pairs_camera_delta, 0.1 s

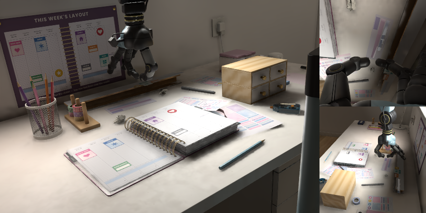R -66 -92 1025, 6 92 39, -68 -25 69, 13, tips 0 -19 158, 30 124 157, 0 17 160, -30 124 157. Base. Camera 361, -9 -93 -36

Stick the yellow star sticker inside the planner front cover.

position x=-1 y=-1 z=+55 rotation rx=+0.8 ry=-0.4 rz=+0.5 grip=+1 thumb thumb_x=+0 thumb_y=+0 thumb_z=+0 index index_x=+0 index_y=+0 index_z=+0 middle middle_x=+0 middle_y=+0 middle_z=+0 ring ring_x=+0 ring_y=+1 ring_z=-1
